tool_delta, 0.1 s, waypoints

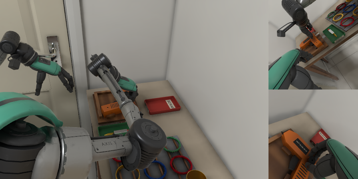R -18 600 756, 0 100 -2, 89 1 46, 15, tips 23 32 123, 25 64 125, 6 60 123, -10 40 61, -21 39 55. L -277 530 718, 0 100 0, -97 0 -25, 96, tips 15 12 123, 21 -106 124, 4 -106 125, -13 -107 122, -28 -104 102. Base. Camera 659, 2 58 81, 100 -3 0

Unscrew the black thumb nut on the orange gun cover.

R500500501500500420486t489507498i499496499m501503501r500501496l500501497 L499500501500500499500 B500500501
